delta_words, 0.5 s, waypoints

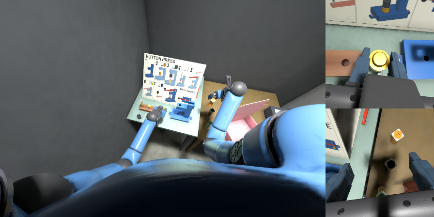R 376 617 464, 4 88 47, 99 -9 9, 94. L 4 779 459, 31 67 68, 91 0 -41, 34. Base. Camera 859, 0 86 51, 100 0 0

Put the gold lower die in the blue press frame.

R right 0 tipaway 0 L right 103 down 12 near 33 cw 4 close 33
